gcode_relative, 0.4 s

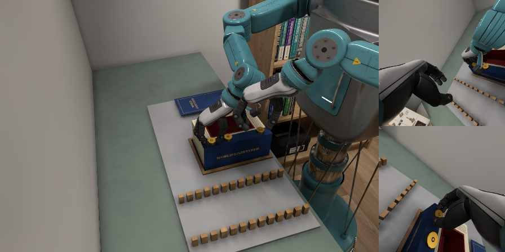R 533 53 128, 0 0 -100, 98 -18 0, 21, tips 17 29 124, 24 63 125, 7 67 125. L 483 229 311, 0 0 -100, -90 43 0, 35, tips 16 -22 124, 24 -72 126, 7 -72 125. Base. Camera 756 698 748, -18 -75 -64, -96 28 -5

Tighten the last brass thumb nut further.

T1 G91 G1 X-0.3 Y-0.8 Z-0.1 A-0.2 B0.3 C37.4 S39.9
T1 M100 (thumb) -1.8 -8.3 0.1
T1 M100 (index) -0.1 12.3 -0.1
T1 M100 (middle) 0.1 5.6 -0.1
T2 G91 G1 X0.0 Y0.0 Z0.0 A0.0 B0.0 C0.0 S35.3
